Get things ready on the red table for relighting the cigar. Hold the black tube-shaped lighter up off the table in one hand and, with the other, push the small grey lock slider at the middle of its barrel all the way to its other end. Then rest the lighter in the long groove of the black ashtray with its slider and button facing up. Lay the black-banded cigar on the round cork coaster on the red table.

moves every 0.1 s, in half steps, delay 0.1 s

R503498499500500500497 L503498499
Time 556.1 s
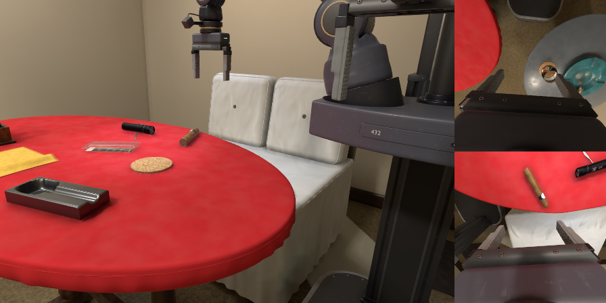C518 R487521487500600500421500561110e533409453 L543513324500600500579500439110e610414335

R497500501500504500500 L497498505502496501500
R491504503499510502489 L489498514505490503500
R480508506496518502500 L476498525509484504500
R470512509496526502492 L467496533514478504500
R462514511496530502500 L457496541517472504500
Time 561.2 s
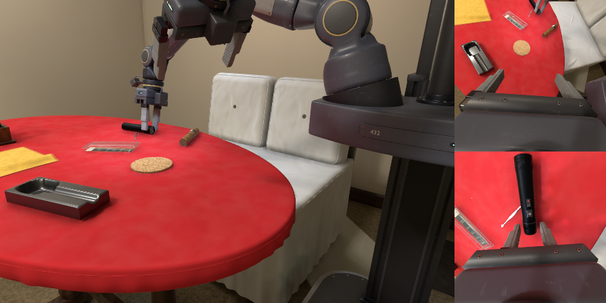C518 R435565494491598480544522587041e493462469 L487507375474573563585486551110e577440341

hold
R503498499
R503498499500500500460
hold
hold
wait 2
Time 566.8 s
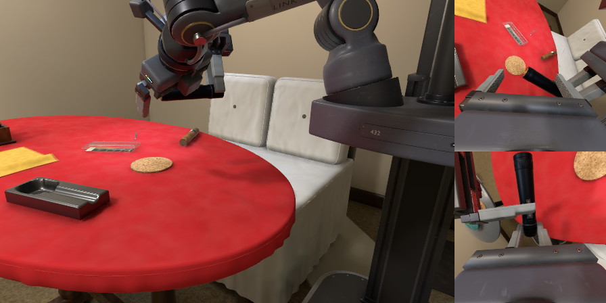C518 R495522406516591461466542584029e532408447 L471522397470558576570459559110e563465351

L497498498
hold
L502496501
L504492505
L506488509
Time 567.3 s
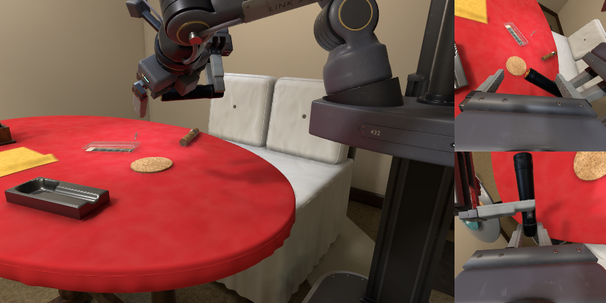C518 R495522406516591461466542584029e532408447 L470522398470558575570459559110e563465352

L510486514
L513486513
L511492509
hold
hold
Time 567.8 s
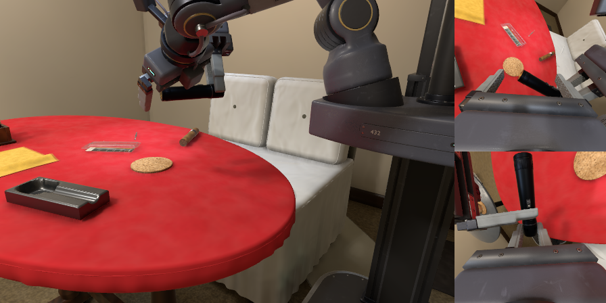C518 R495522406516591461466542584029e532408447 L472520400470558575570459559110e564462352

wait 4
L508486488
L514474475
L519460460
R501498498 L527452448499502502500
R492500490504504501500 L540450435495504504500
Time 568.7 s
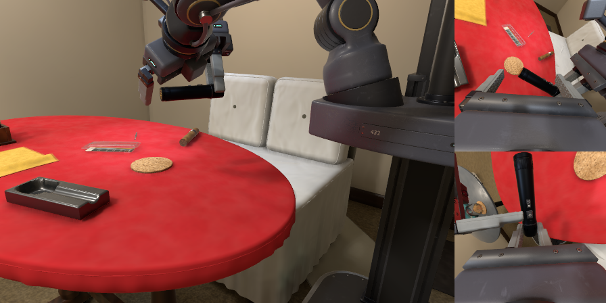C518 R495522406516591461466542584029e532408447 L474514393470558575570460559110e568455346

R480504480510508499500 L551458428491506506500
R465508465516514498500 L561472428485510509500
R452512457519520496500 L569488430479516510500
R444514450524524496500 L572498433478518512500
R441516447525526497500 L572506437477520514500
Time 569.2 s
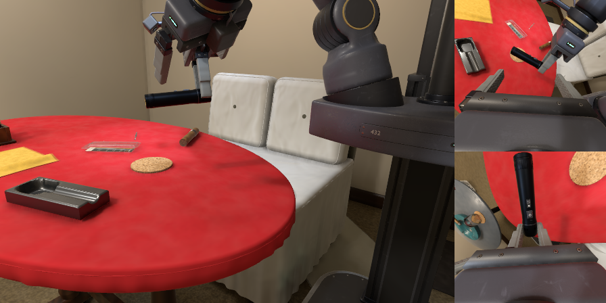C518 R486524398515595471478531592029e522412441 L489506374472566570578473557110e581439335

R442514446524526499500 L568506444478518512500
R439514446523526501500 L560506451480516509500
R439514446525526502500e450538434 L544504465487512506500
R438514445525526502500 L529502478491510503500
R439514444524528504500 L517500489
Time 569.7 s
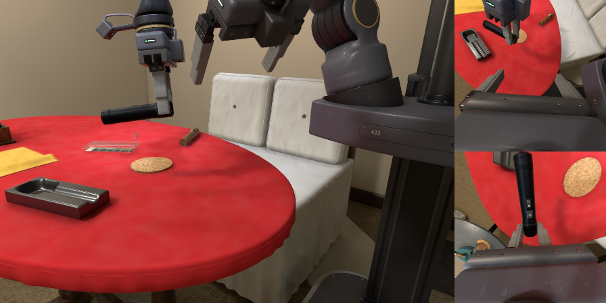C518 R469529383511599492502508600029e508421424 L503508362474574562587489548110e590431331

R439514446524528506500
R441516447523526508500
R441522447523526508500
R448534452519524508500
R460544462515518507500
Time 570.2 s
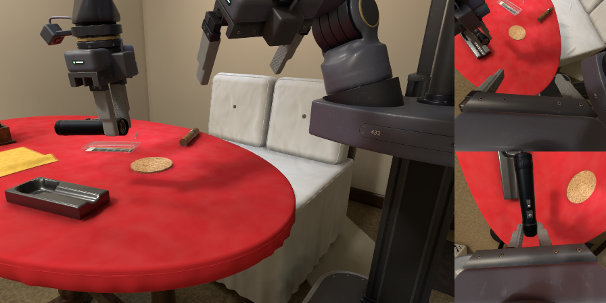C518 R452535368507599512527487595029e500437401 L504508361475575562588490547110e590431331

R476540478511510505500
R491530492
R498516499
hold
hold
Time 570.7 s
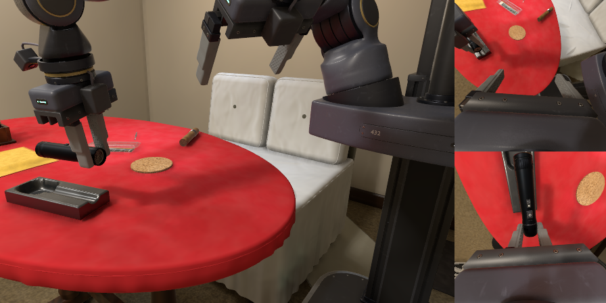C518 R447543364506598518533482593029e498445395 L504508361475575562588490547110e590430331

hold
R502496501500502500500
hold
hold
hold
R504514501
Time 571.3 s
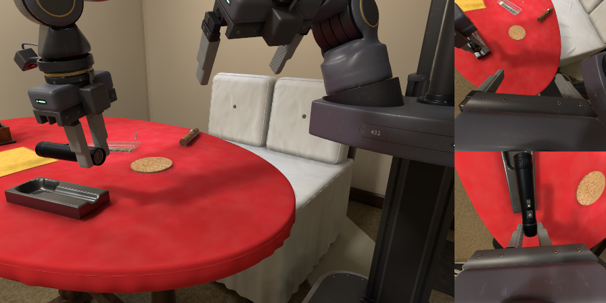C518 R447543364506598517534482592029e498445395 L504508361475575562588490547110e590431331

R503532502
R502552504
R502560504
R503554502502498501500
R502540501
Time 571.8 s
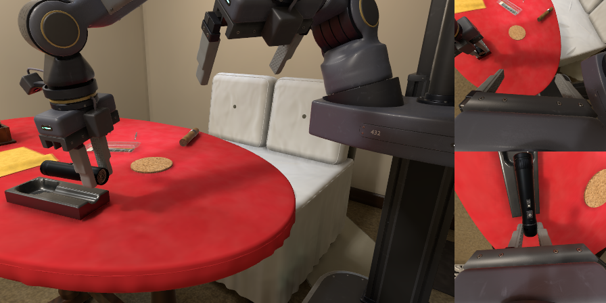C518 R447557365506598518533481592029e495453393 L504508361475575562588490547110e590431331

R502526501
R502516501499500502513
hold
hold
hold
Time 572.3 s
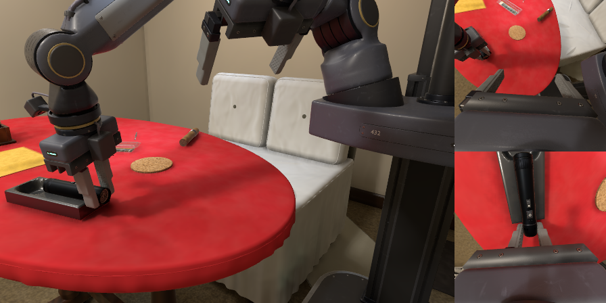C518 R447561365505598518533481593032e494456392 L504508361475575562588490547110e590430331

hold
hold
R503498499
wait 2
R503478499
R503456499500502500500
R504432505500504500500
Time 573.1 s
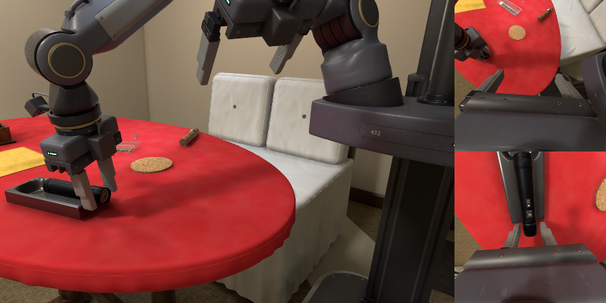C518 R447558364505598518533481592042e495453393 L504508361475575562588490547110e590431331

R506422520500508500500
R512434551498518503500
R520458582498530506503
R525480602497534508500
R525492605497534508505e512450563
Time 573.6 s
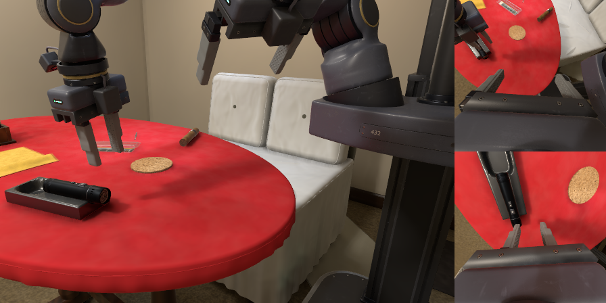C518 R451543380505599515552485584042e500436404 L504508361475575562588490547110e590431331

R525496605497536505500
R525496602497536505503
R525496602497534505500
R526496607498536506500
R525496605497536505500
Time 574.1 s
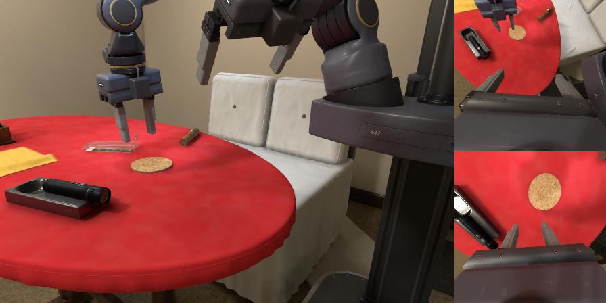C518 R456543406504599511575490566048e504426419 L504508361475575562588490547110e590431331

R525496605497536505503
R524496606497534505500
R525496602498534503500
R525496605498536503500
R525496602497534505500
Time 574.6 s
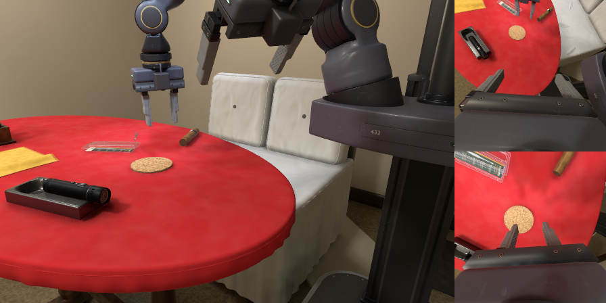C518 R462543434503600507593495537051e508421432 L504508361475575562588490547110e590431331

R525496605495534504500
R525494605496536502500
R525496605496536502500
R525496602496534502500
R523496596496532502500
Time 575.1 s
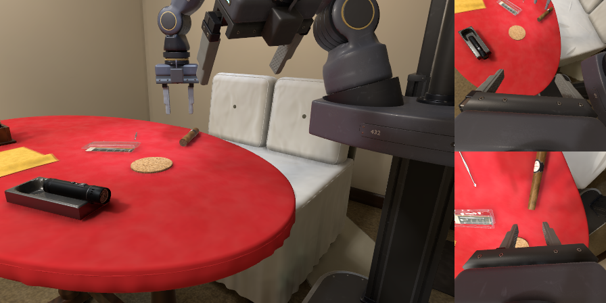C518 R469542465501600502600499502051e511420445 L504508361475575562588490547110e590431331

R520496582499528502500
R516496563499522502500
R511498538499512502500
R507498522500506500500
R503498507500502500500
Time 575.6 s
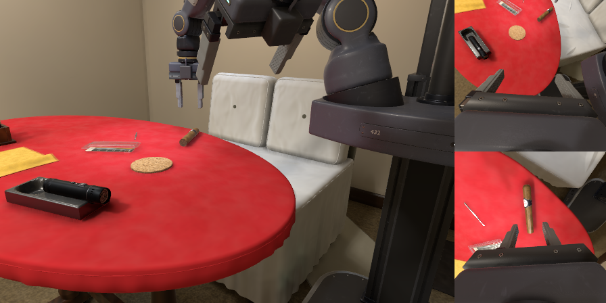C518 R472542479500600500599500485051e511421450 L504508361475575562588490547110e590431331

hold
hold
hold
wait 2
R503518499500500500494
R500540500500500500487
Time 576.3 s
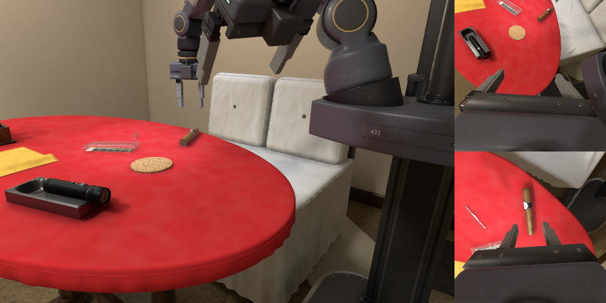C518 R472543480500600500599500484051e510422450 L505508361475575562588490547110e590431331

R499564502
R499578502
R502572501
R500558500e474542521
R500544500
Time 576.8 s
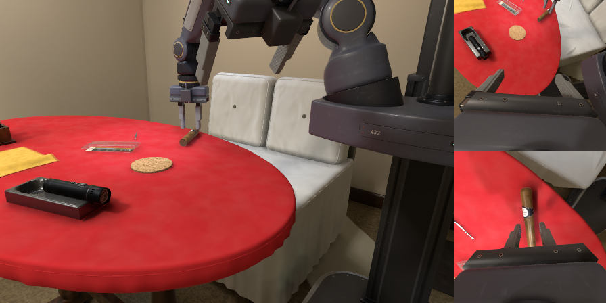C518 R471561480501600500599499485038e501434455 L504508361475575562588490547110e590431331

R502534501
R503516499
hold
hold
R502498501499498502482
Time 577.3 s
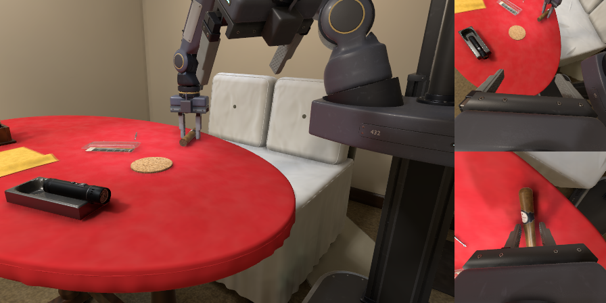C518 R472566480501600500599500485038e499438456 L504508361475575562588490547110e590431331

hold
R502498501500500500500
hold
hold
hold
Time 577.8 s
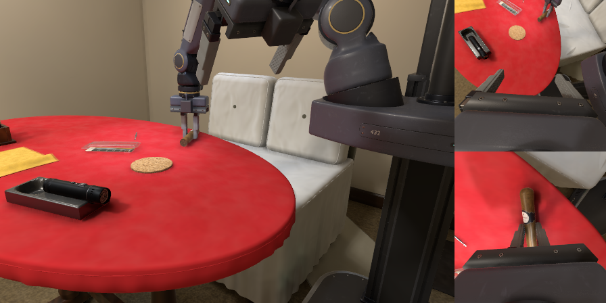C518 R471566480500600500599500485023e499438456 L504508361475575562588490547110e590431331

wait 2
R503480499
R503460499
R502436494
R498420484
R490422460
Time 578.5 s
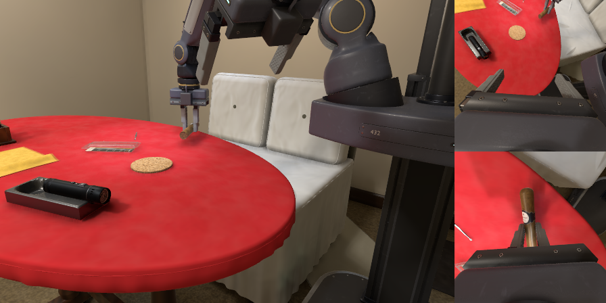C518 R471556479500600500599500485023e505429452 L504508361475575562588490547110e590431331

R485436435
R479464415
R474484404
R475496403500500500500
R474498400
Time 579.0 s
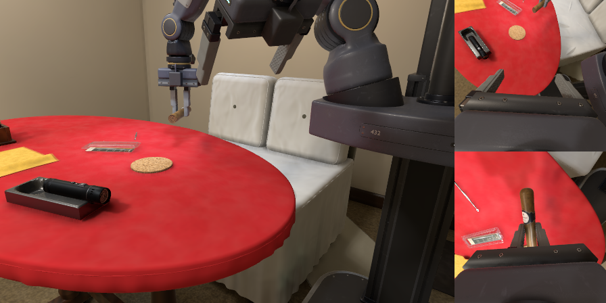C518 R465545458500600500599500485023e508422440 L504508361475575562588490547110e590431331

R474498400
R474500400
R474506400
R474514407
R479532422
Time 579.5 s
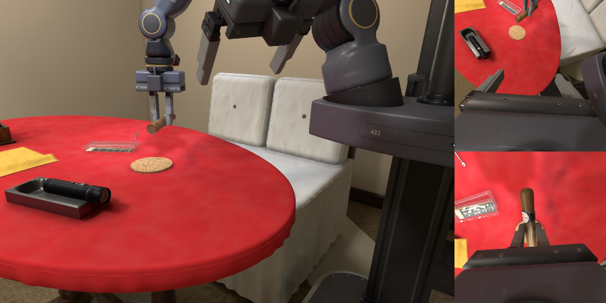C518 R458546432500600500599500485023e504425426 L504508361475575562588490547110e590431331

R485548442
R494544472
R500534488
R501516498
hold
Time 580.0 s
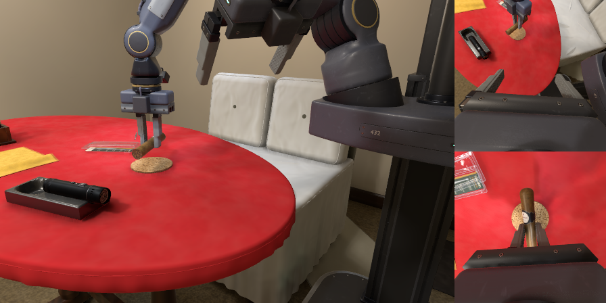C518 R455557421500600500599500485023e498432420 L504508361475575562588490547110e590431331

hold
hold
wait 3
R503514499
R503530499e484522502
R503530499e484522502
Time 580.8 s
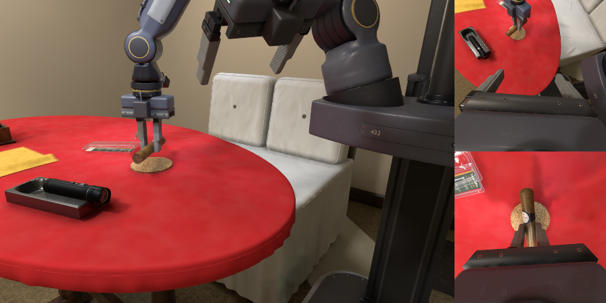C518 R455560421500600500599500485023e497435420 L504508361475575562588490547110e590431331

R503522499e488516500
R504516501501500503500
R503512499501500503521
R503504499500500500500
hold
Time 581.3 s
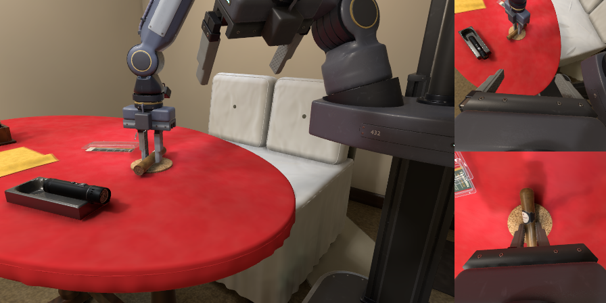C518 R455565421500600500599500485038e495438420 L504508361475575562588490547110e590431331

hold
hold
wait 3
R502480501
R502458501500500500514
R503432499
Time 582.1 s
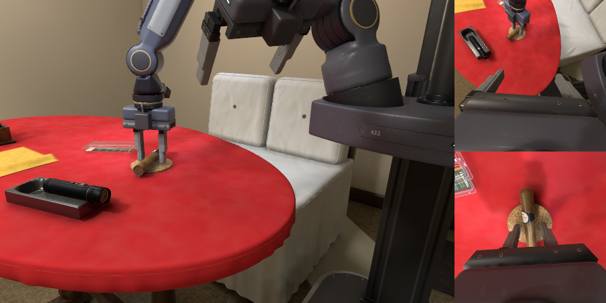C518 R455562421500600500599500485044e497435420 L504508361475575562588490547110e590431331

R503416499500500500526
R503408499
R504414501
R502434501
R502458501
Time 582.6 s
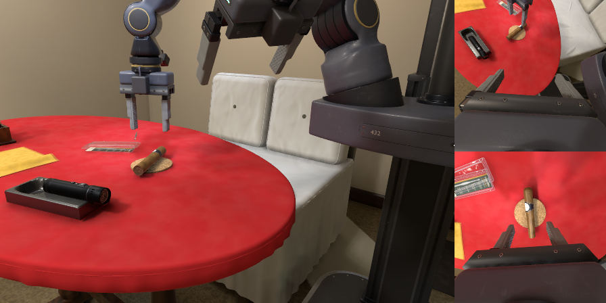C518 R455541421500600500599500485070e508422423 L505508361475575562588490547110e590431331

R502480501
hold
hold
hold
hold
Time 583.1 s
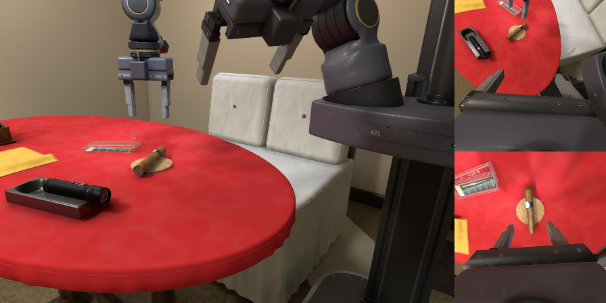C518 R455537421500600500599500485070e509421423 L504508361475575562588490547110e590431331

hold
hold
hold
hold
hold
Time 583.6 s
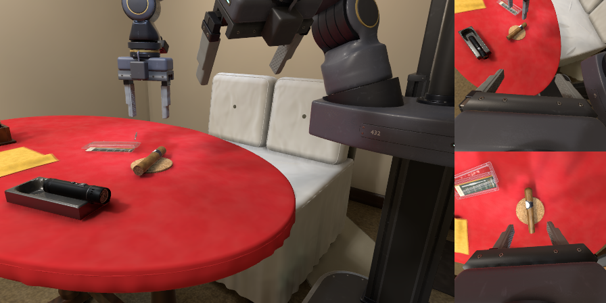C518 R455537421500600500599500485070e509421423 L504508361475575562588490547110e590431331

done
